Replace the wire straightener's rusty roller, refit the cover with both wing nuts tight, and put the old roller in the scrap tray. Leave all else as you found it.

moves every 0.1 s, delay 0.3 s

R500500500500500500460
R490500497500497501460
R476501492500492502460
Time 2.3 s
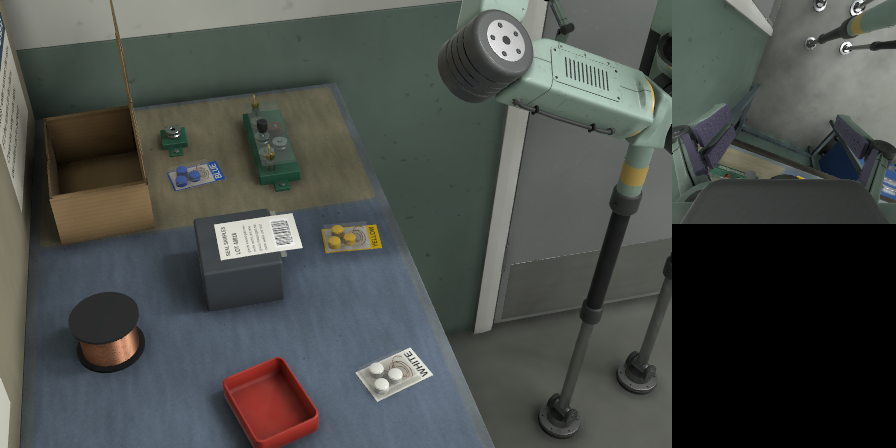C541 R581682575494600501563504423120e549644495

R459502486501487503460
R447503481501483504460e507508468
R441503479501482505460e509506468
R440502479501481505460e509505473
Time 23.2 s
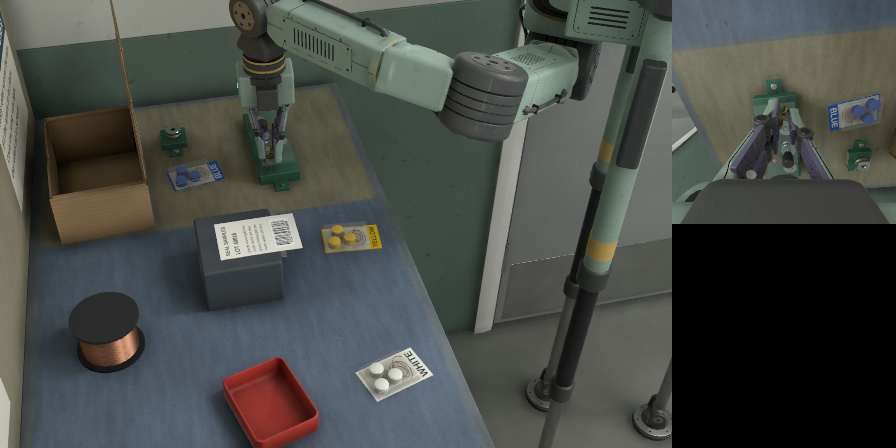C541 R474708535499600500405499467011e548648482

R501500499500500500497
R500500500500500500497
R500500500500500500497
R500500500500501500497
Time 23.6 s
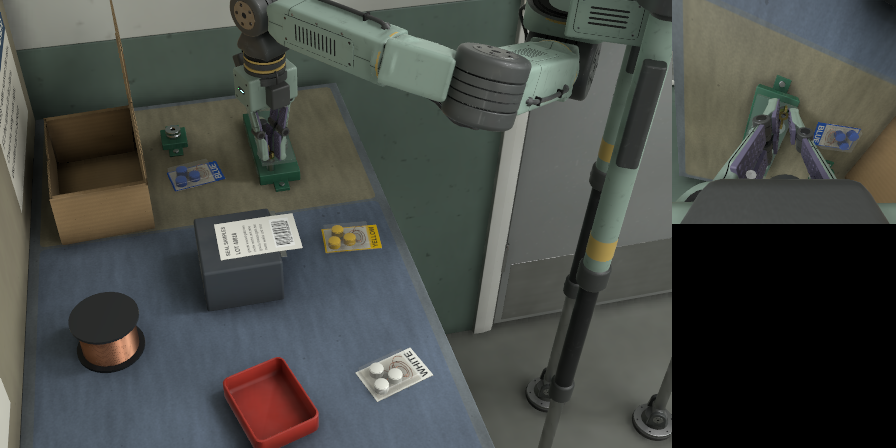C541 R474708535499600500416499445011e548647482

hold
R500500500500502500533
R500500500500520499500
R500500499500544499500e496513497
R500500500500559499500
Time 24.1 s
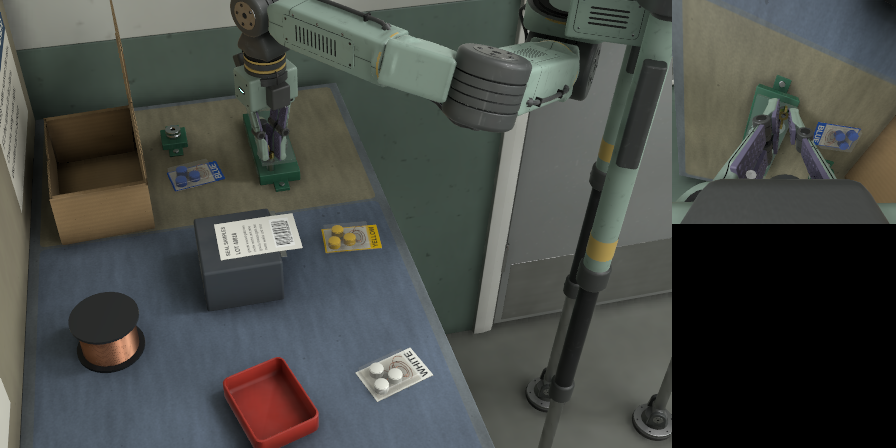C541 R474708535499600500416499446011e548647482

R500500500499562500500e496516496
R500500501500562500500
R500500501500561500500e495515498
R500501500500561499500
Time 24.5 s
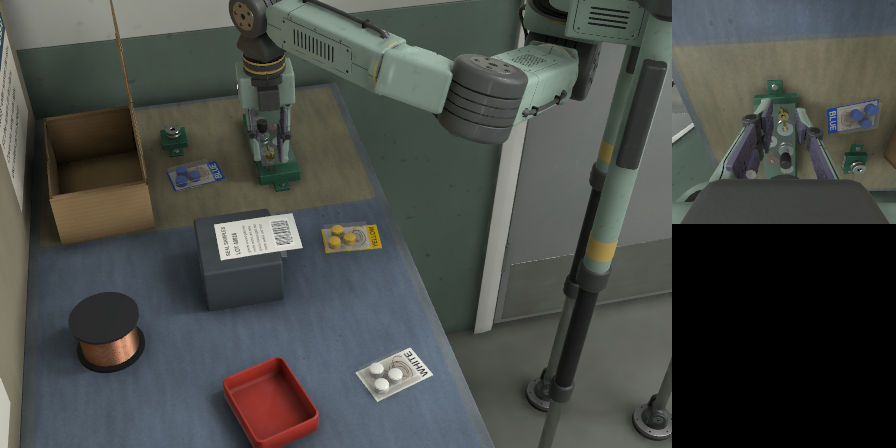C541 R474708535500600500400500505037e546654480

R501500500499563500500e496513499
R501500500500562500500
R500500500500562500500e497512499
R500500500500562499500e497507500
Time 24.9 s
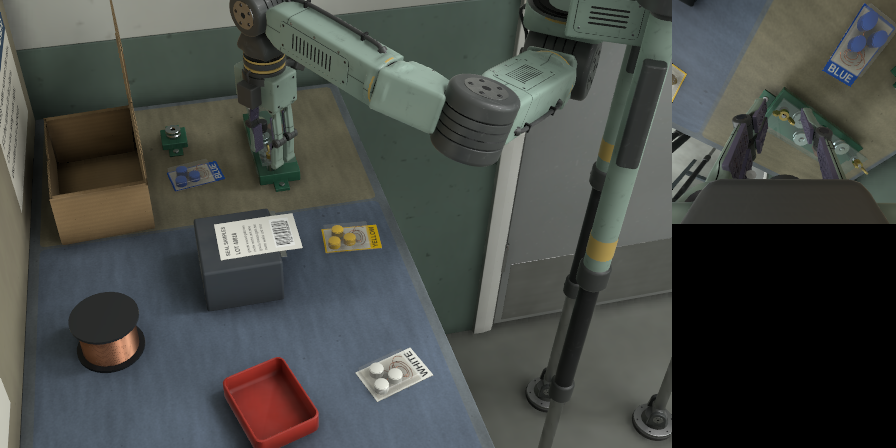C541 R474708535500600500440500580044e545660479

R500500500499563500500e501494501
R500500500500562500500e502495500
R501500500500562500500
R501500500500562499500e500500500
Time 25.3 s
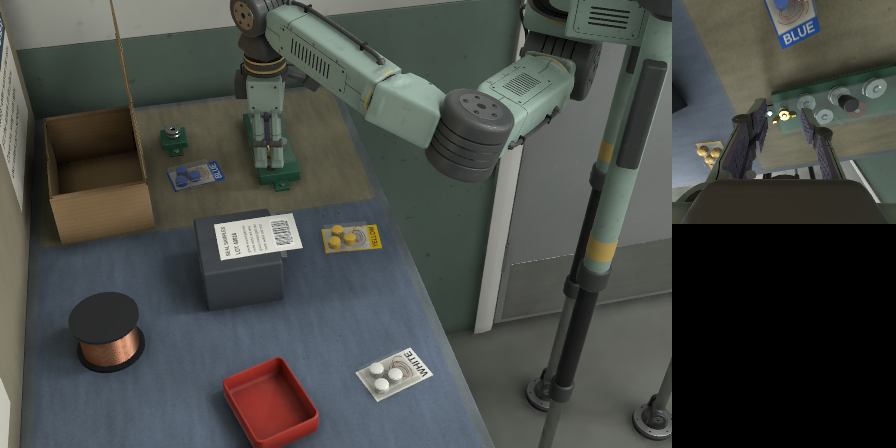C541 R475708535499600500534500594044e544663479

R500501500499562500500e500496501
R500499499499562500500e500500500
R500500500500562499500e498508499
R499500500500562499500e501497500
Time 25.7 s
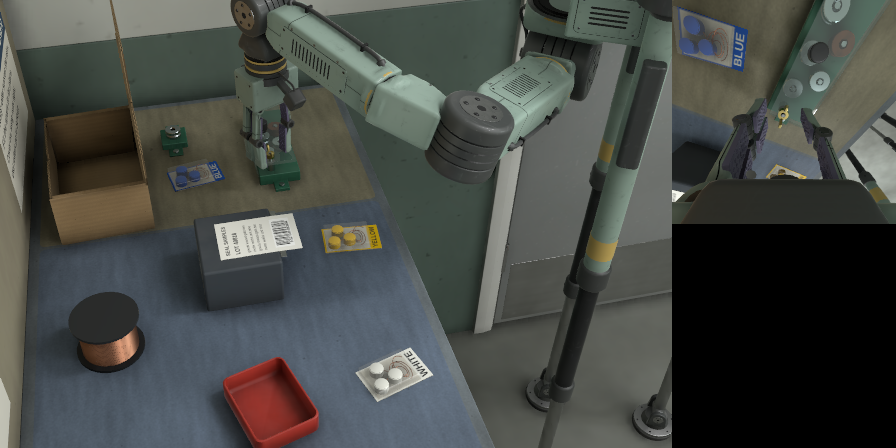C541 R475708535499600500594501533044e544662479

R500500500500562500500e501497500
R500500499500562500500e500504499
R500500499500563500500e501498500
R499500500500563500500e501494501
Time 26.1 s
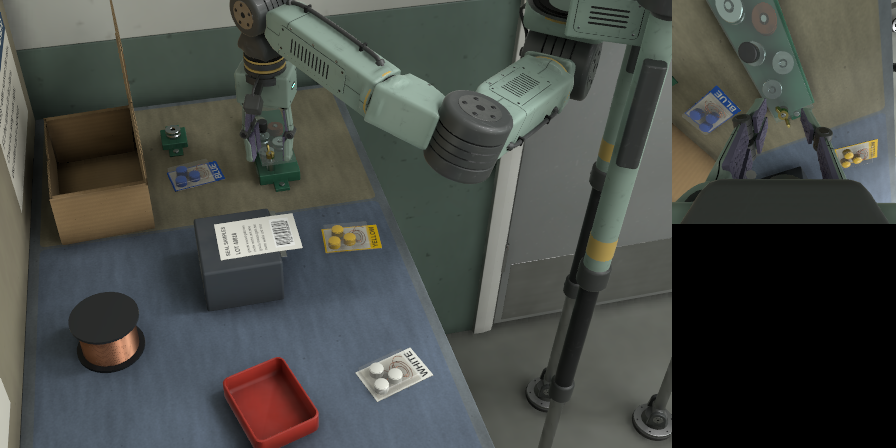C541 R475708535500600500591500458044e544663479

R500500500500562500500
R500500500500562499500e496511500
R500501500500561499464e498510499
R500500500500544500500
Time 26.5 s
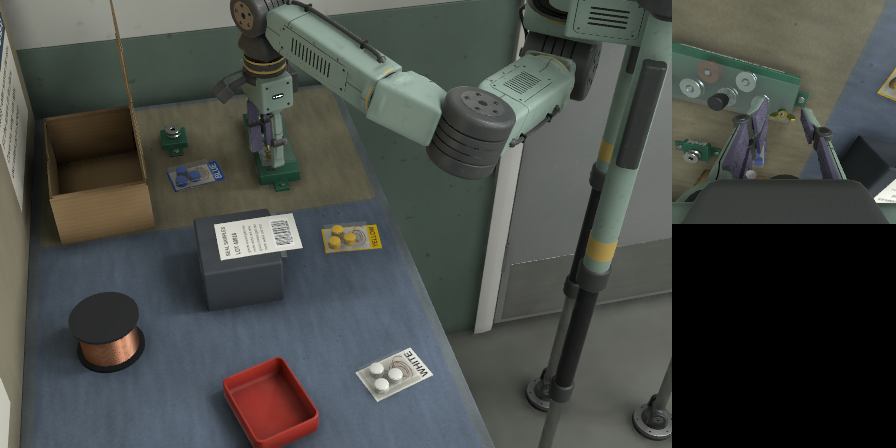C541 R475708535499600500525500403044e544663479

R500500500500522500500
R499500500500508500500
hold
hold
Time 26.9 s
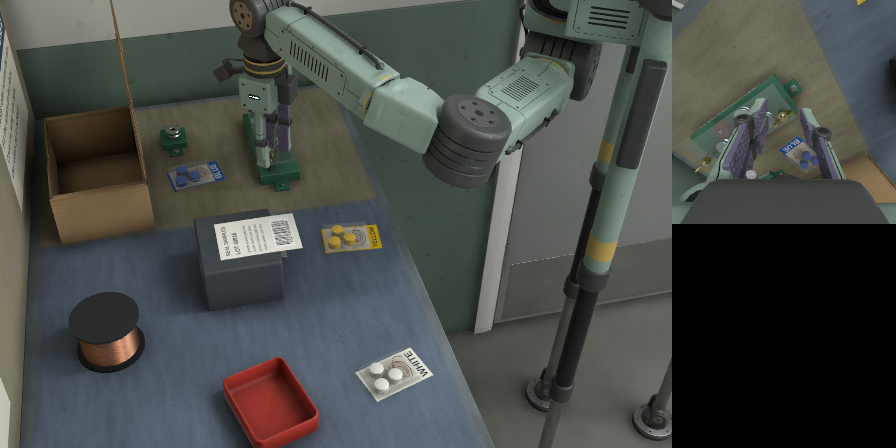C541 R475708535500600500454500411032e543667479

hold
hold
hold
R501500499499475500497e502494500
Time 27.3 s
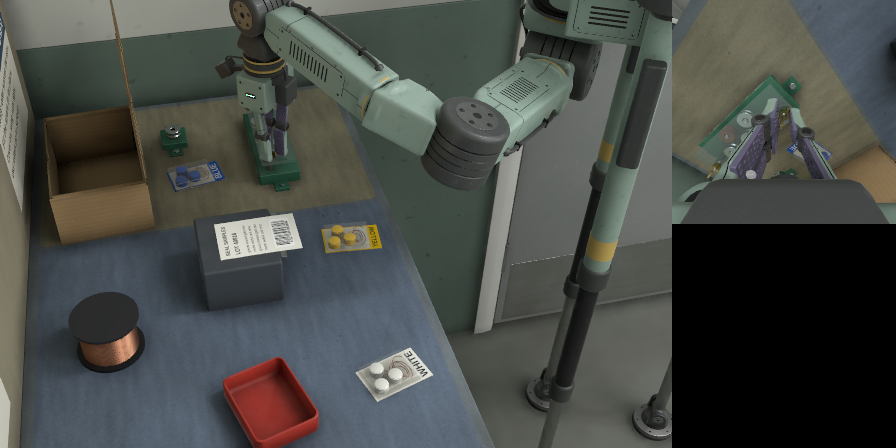C541 R474708535500600500452500412011e543667479

R501499499500450500497
R501500499500438500497e504487500
R501500499500437500497
R501500500500437500497e504485501
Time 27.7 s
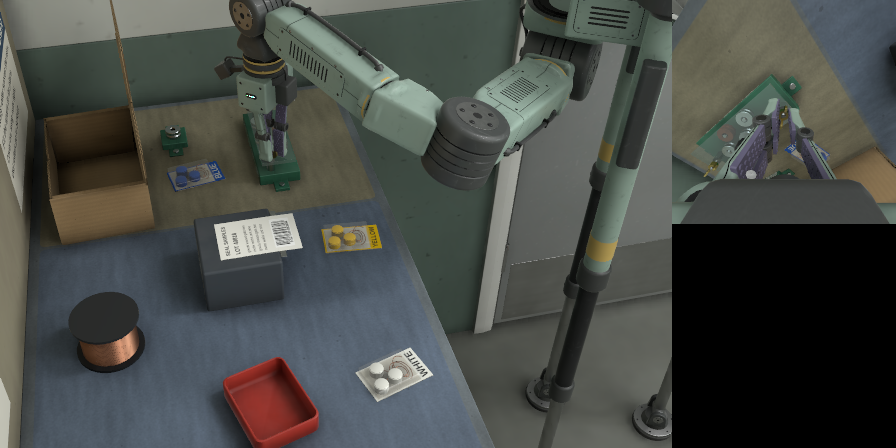C541 R474708535499600500482500402011e543665479

R501499500500436500497
R501499500500437500497e505483502
R501499500500438500504
R501499500500437500500e505481503
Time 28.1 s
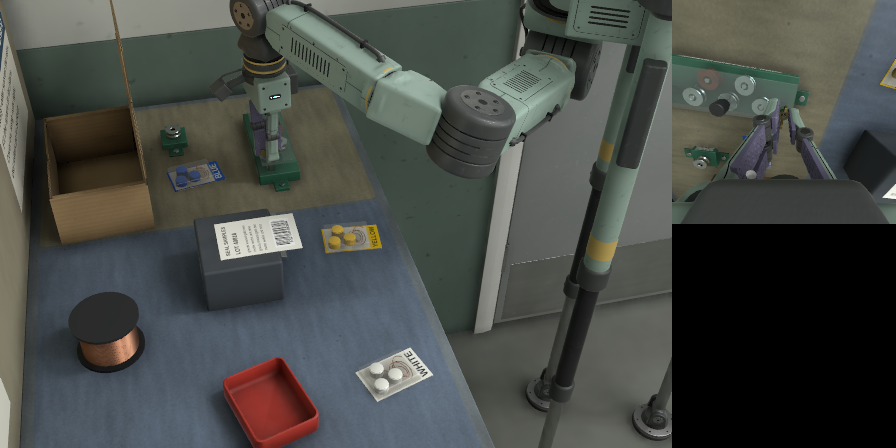C541 R475708535500600500557500418011e545660479

R500499500500438500500
R500499500499437500500e504480505
R500499500499437500500e502492502
R500499500500437500500
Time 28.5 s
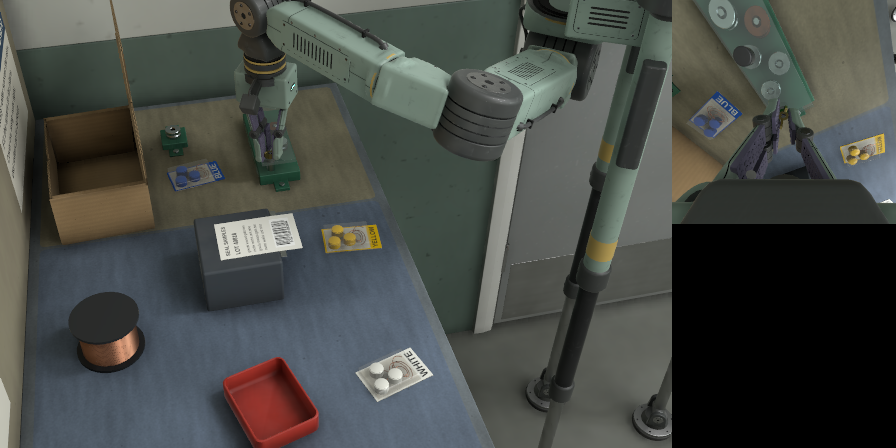C541 R475708535500600500600500492010e547653480

R500499499500438501500e501498500
R500499499500437501500e500501500
R500499499499437500500
R500499499500438500500e499504499
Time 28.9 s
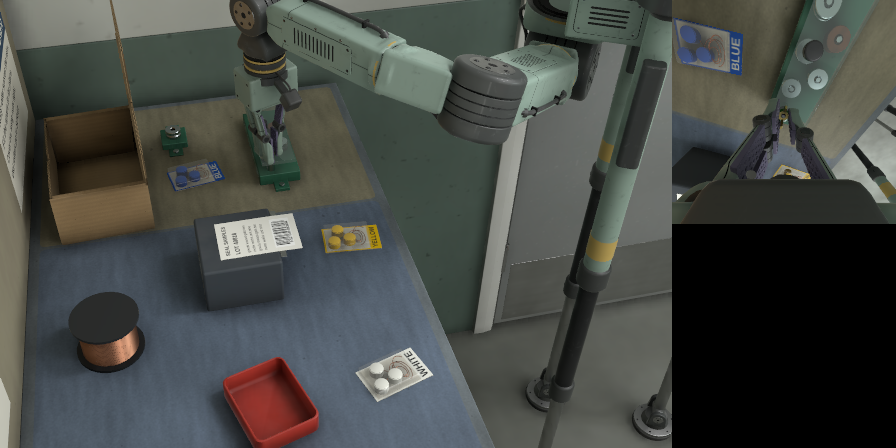C541 R475708535500600500569500572010e547650481

R500500499500436500500
R500500499500437500500e500497501
R500500499499436500500e500498501
R500499499499438500500
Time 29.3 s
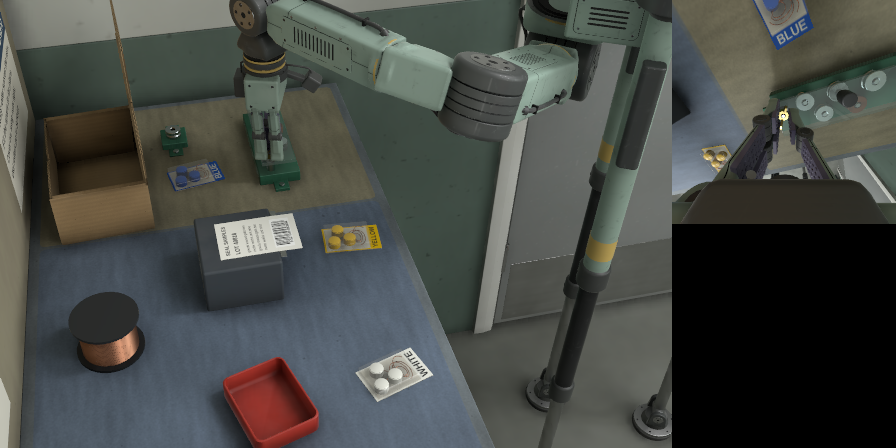C541 R474708535499600500477500597010e547651481

R500499499500437500500e499504499
R500500499500438500500
R501500499500438500500
R501500499500438500500e501499500
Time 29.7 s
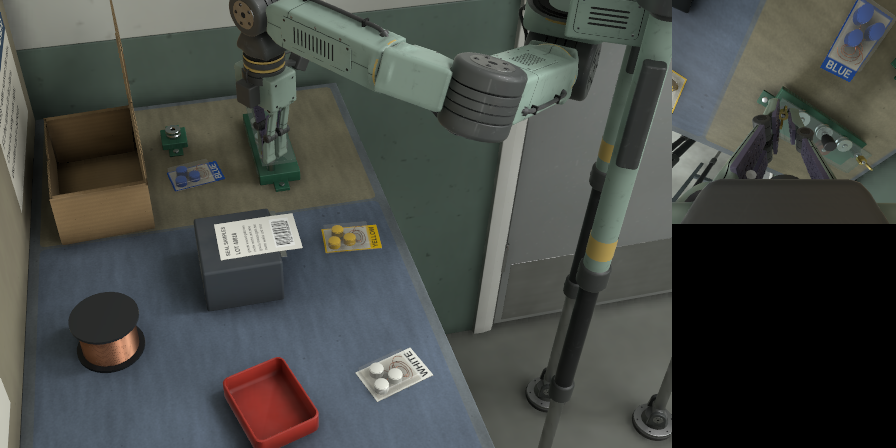C541 R474708535500600500415500552010e547651481

R501500499500440500500
R501500499500461500500
R501500499500484500500
hold
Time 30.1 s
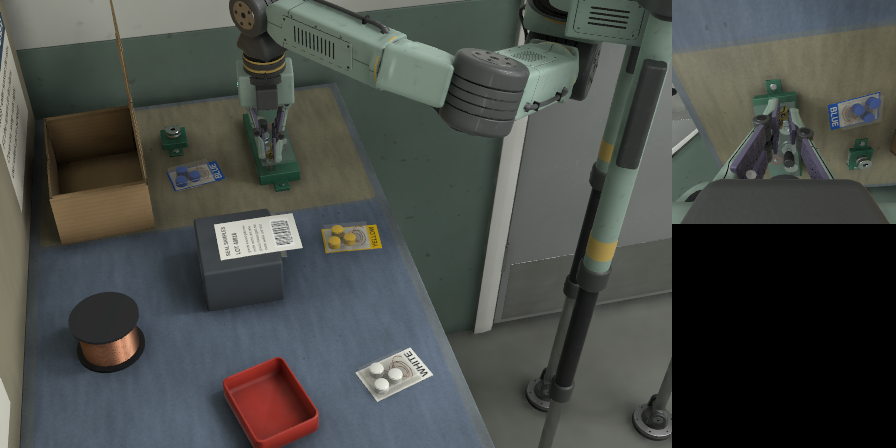C541 R474708535499600500405499467010e548650481

hold
R501500499499525500533
R501500499499550499500e496515496
R500500499500562499500
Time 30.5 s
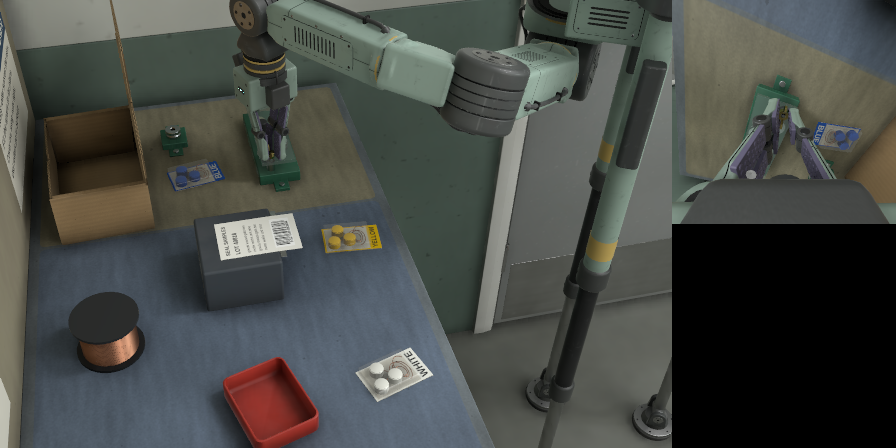C541 R474708535499600500416499446010e548649482

R500500501500562499500e495516497
R500500501500562500500
R500500501500562500500e496514498
R500500501500563499500
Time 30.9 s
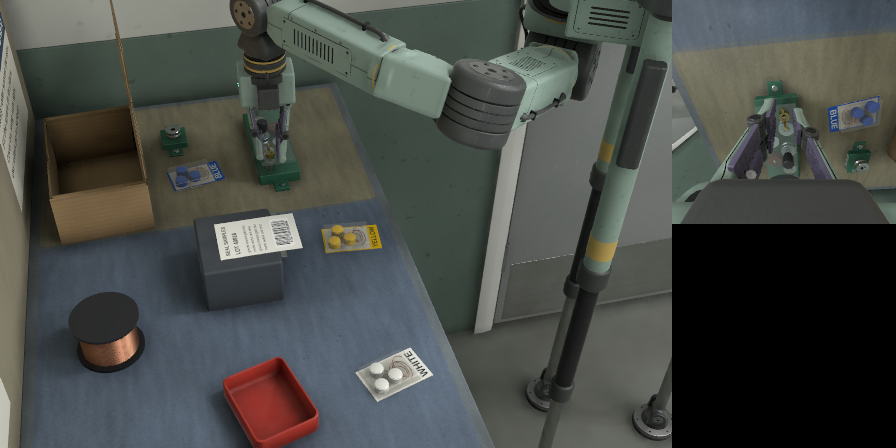C541 R474708535500600500402500520033e546656480

R500500501500563499500e496513499
R500500500500561500500
R501500499500562500500e499507499
R500501500500562500500e502495500
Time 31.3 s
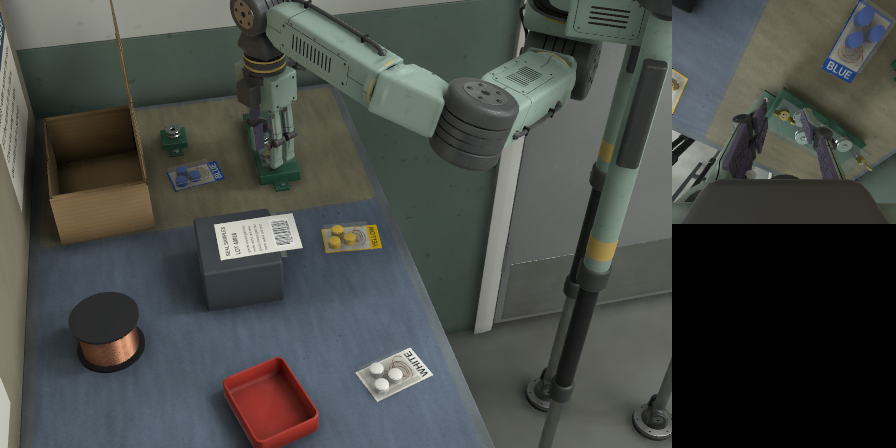C541 R475708535500600500453500588044e544662479

R500500500499563500500
R500500500499563500500e498505500
R501500500500562499500e501497500
R500500500500561499500e502494500
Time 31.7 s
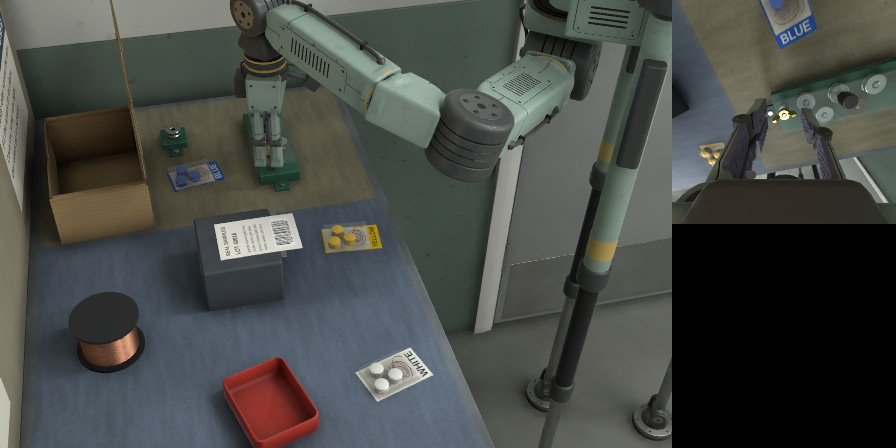C541 R475708535499600500528500596044e544663479

R500500499500562500500e500501500
R500500500500562500500e499503500
R500500500500563500500e502495500
R500499500500562500500
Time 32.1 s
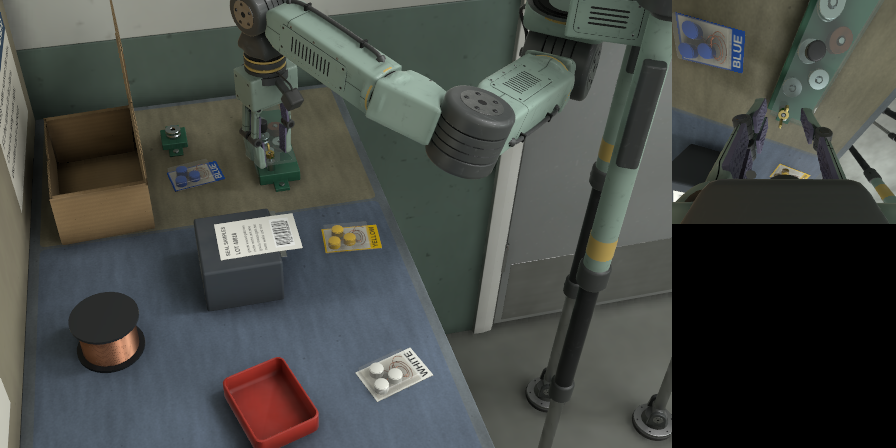C541 R475708535500600500596500529044e544663479

R500500499500563500500e498506500
R500501499500563499500e501497500
R500500499499562500500e501494501
R500499500500563500500e499503500
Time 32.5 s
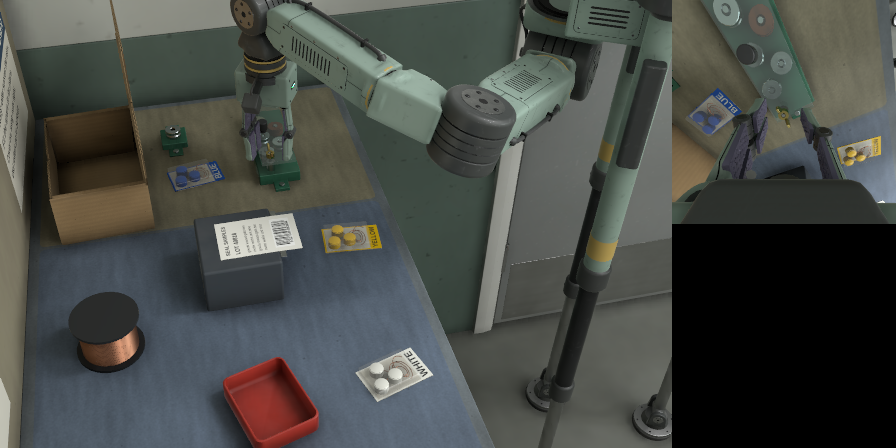C541 R475708535499600500589501454044e544664479

R500500500500562500500
R499500500500562500500e496512500
R500501500500559500464
R500500501500540500500e497505501
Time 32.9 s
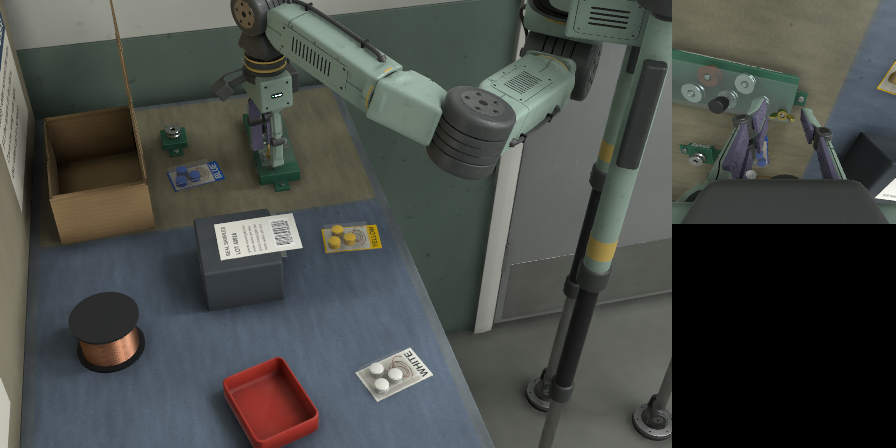C541 R475708535499600500510500400044e544665479

R500500500500518500500
R500500500499506500500
hold
R499500499
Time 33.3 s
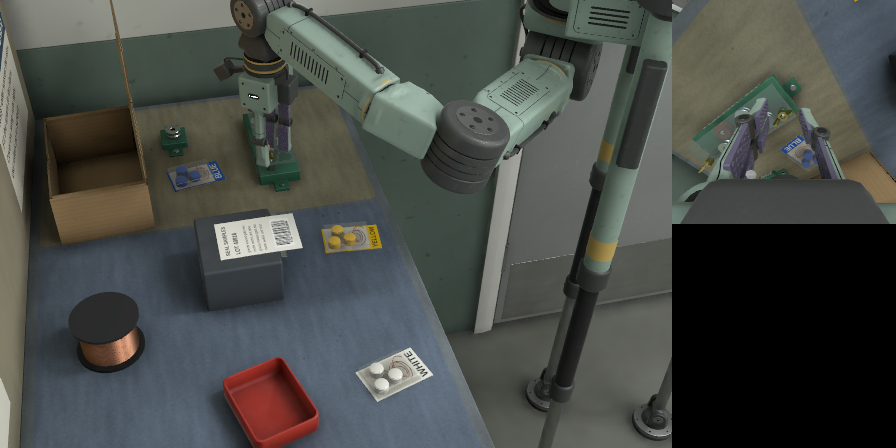C541 R475708535499600500454500411033e543668479

hold
R500500499500495500500
R501499499500475500500e503495499
R501499499500452500500e508476500
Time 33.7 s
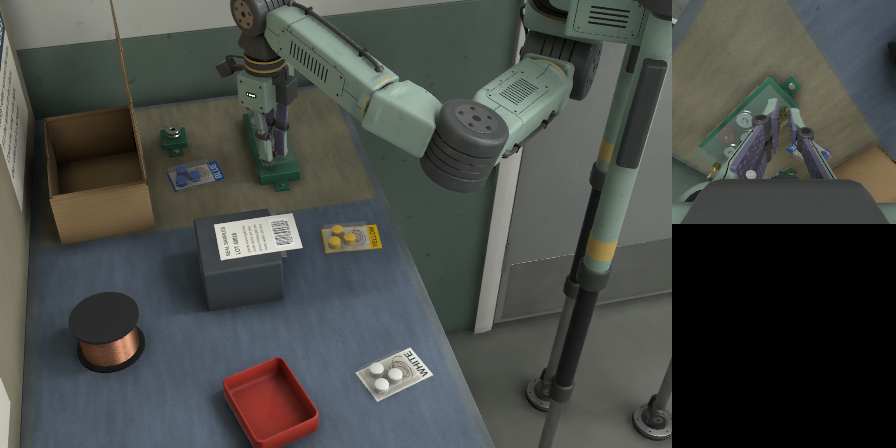C541 R474708535499600499452499413011e543668479

R501499499500440500500e510468501
R501499499500436500500
R501499499500436500500e505482502
R501499499500437500500
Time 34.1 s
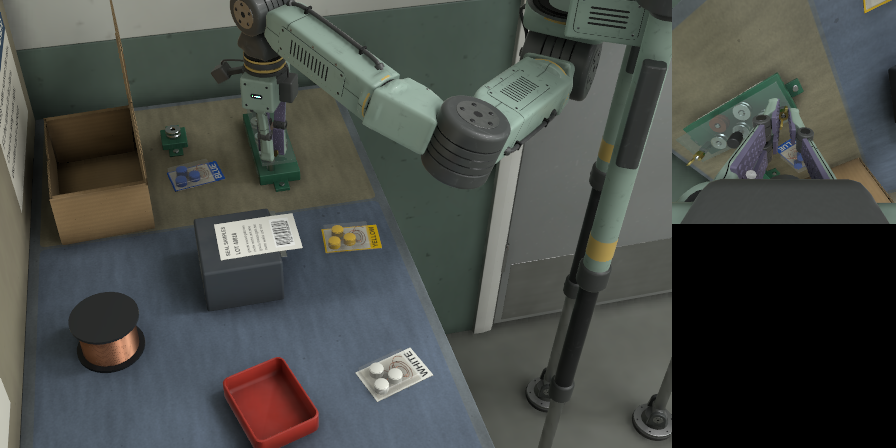C541 R475708535499600500493500400011e545661479

R501499500500437501500
R501499500500437501500
R500499500500437500500e504485503
R500499500500437500500
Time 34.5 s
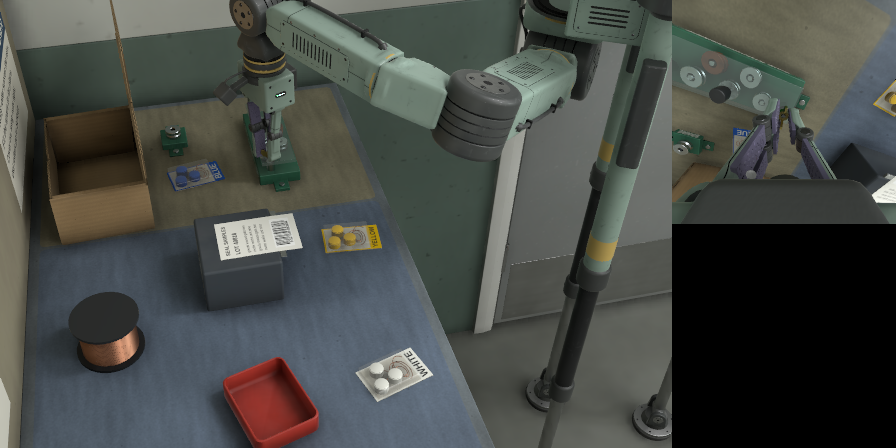C541 R475708535500600500573500432011e546655480

R500499499500436500500
R500499499500438501500e500502500
R500499499499438501500
R500499500500436500500
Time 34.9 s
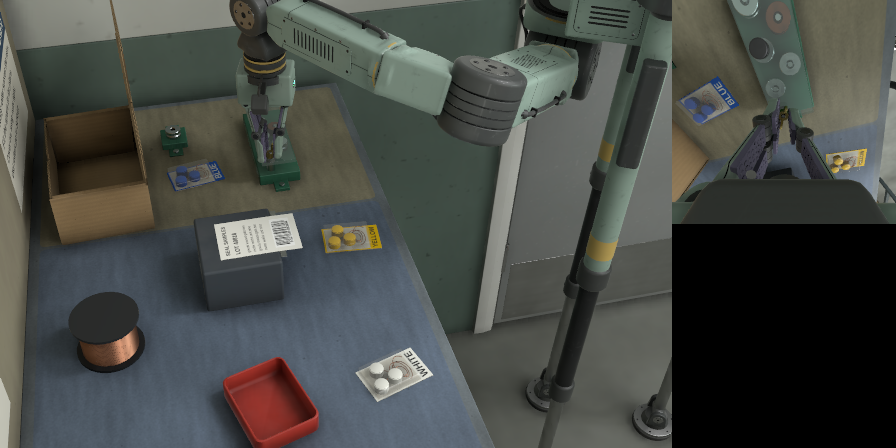C541 R475708535500600500599500515011e547650481

R500499499500436500500e500501499
R500499499500437500500
R500499499500438500500e499503499
R500499499499436500500
